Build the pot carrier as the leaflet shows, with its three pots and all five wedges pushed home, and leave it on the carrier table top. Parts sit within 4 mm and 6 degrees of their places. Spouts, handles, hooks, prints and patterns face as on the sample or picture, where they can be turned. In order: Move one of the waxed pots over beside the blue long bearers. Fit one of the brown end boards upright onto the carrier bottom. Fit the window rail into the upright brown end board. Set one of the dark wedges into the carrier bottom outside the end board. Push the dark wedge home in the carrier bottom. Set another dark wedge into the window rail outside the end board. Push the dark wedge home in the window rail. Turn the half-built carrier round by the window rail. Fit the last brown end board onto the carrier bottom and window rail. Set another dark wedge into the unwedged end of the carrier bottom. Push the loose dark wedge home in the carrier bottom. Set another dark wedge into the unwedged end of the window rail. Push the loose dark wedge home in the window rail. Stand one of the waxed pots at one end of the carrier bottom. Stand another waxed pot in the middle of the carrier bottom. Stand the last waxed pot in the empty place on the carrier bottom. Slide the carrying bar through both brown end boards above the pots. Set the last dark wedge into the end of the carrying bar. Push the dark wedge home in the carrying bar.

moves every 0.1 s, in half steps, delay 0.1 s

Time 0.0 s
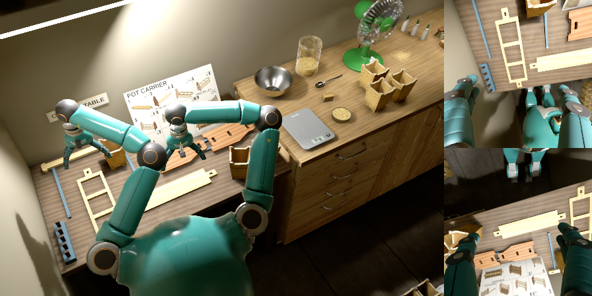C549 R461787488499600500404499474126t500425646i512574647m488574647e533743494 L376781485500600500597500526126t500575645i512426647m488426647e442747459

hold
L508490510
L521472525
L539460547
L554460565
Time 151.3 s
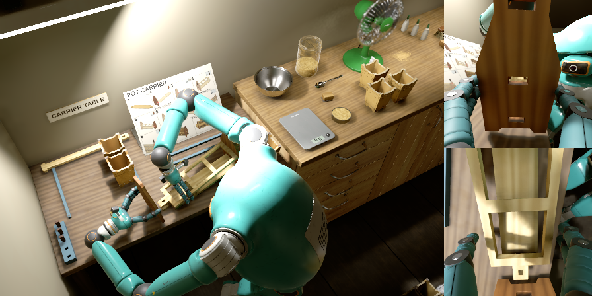C549 R450845501517598512562499422126t500425645i512574646m488574647e461784565 L422833477576488564565500424119t500568646i512432647m488432647e431846388

R500500500 Lt500470503i500525504m500525504
hold
Rt500505500i500495500m500496500
Rt500506500m500495500
Rt500505500i500495500
Rt500504500i500495500m500496500
Rt500504500i500495500m500496500
Ri500495500m500496500
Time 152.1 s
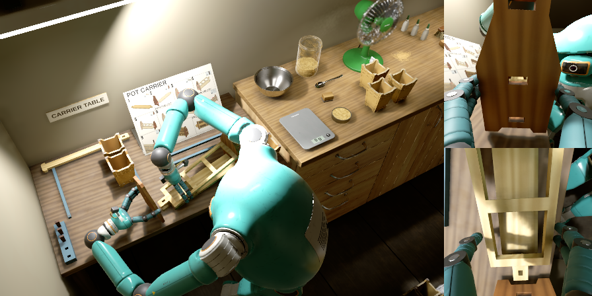C549 R450845501517598512562499422118t500432645i512566647m488567647e461784565 L422833477576488564565500424119t500568646i512432647m488432647e431846388

Rt500503500i500496500m500496500
Rt500503500i500501500m500496500
Rt500503500i500501500m500496500
Rt500503500m500496500
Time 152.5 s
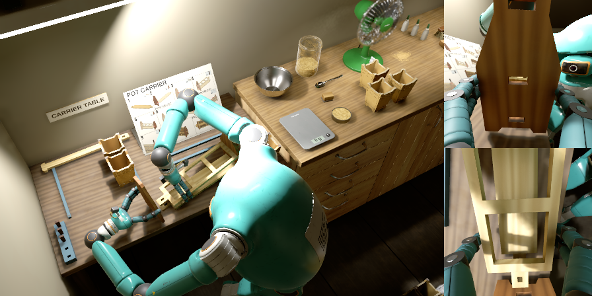C549 R450845501517598512562499422111t500436645i512564647m488563647e461784565 L422833477576488564565500424119t500568646i512432647m488432647e431846388

Rt500504501i500494501m500496501
Rt500518502i500484502m500486502
Rt500532501i500474502m500475502
Rt500536500i500473501m500472501
Rt500537499i500471501m500470501
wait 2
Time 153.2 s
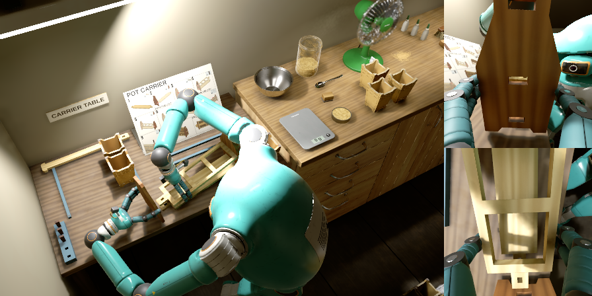C549 R450845501517598512562499422105t500439646i512561647m488560647e461784565 L422833477576488564565500424119t500568646i512432647m488432647e431846388

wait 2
R502480502494500506500
R506460504488500512500
R506450504486500516500
R506448504486500516500e535466531 L502500502
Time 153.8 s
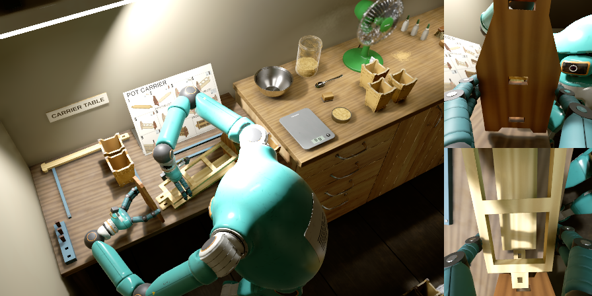C549 R450841502512599509562499422105t500439646i512561647m488560647e463782568 L422833477576488564565500424119t500568646i512432647m488432647e431846388

R506448504486500514500 L504504506
R506450506488500514500 L510508512500502500500
R510454510488500514500 L512510514
R512458512488500512500 L510508512
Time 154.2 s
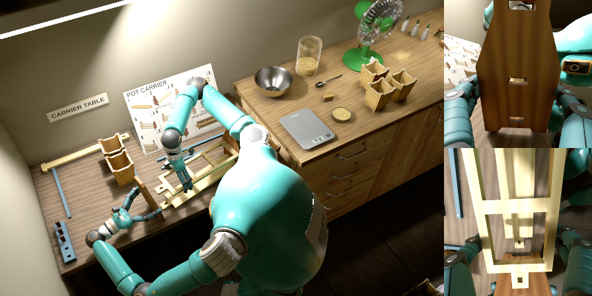C549 R452830502500600500563500422105t500439646i512561647m488560647e471776574 L423834478576488564564500423119t500568646i512432647m488432647e432847389

R510466510490500510500 L508508510500500502500
R508476506492500506500 L508506510
R504486504496500502500
R502496500498500500500
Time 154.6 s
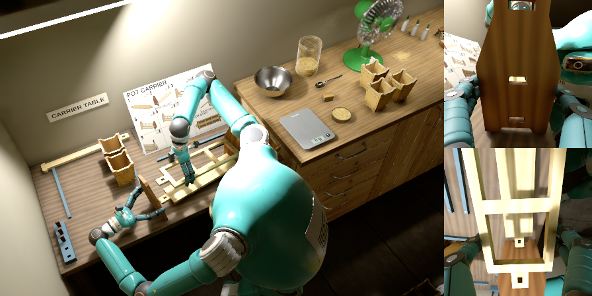C549 R454823504491599493563500422105t500439646i512561647m488560647e479773579 L425836481576489564564501423119t500568646i512432647m488432647e432848390

L500500500
hold
hold
R496502498500500498500
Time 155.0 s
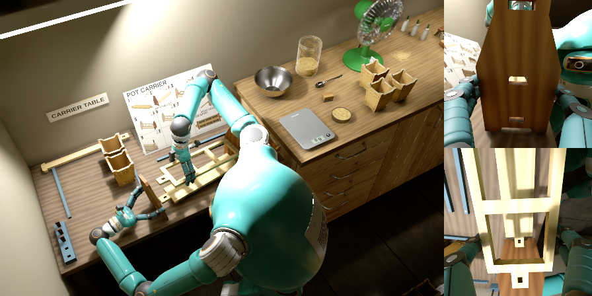C549 R454823504491599492563500422105t500439646i512561647m488560647e479773580 L425836481576489564564501423119t500568646i512432647m488432647e432848390

R496506496502500496500
R494510496502500496500
R494510496502500496500
R496508496502500496500
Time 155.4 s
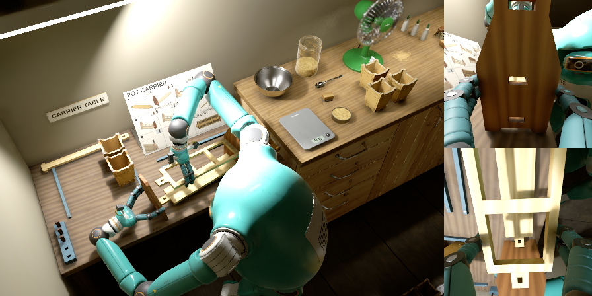C549 R453824504493600494563500422105t500439646i512561647m488560647e477773578 L425836481576489564564501423119t500568646i512432647m488432647e432848390

R498506496
R500502498500500498500
R500500500
hold
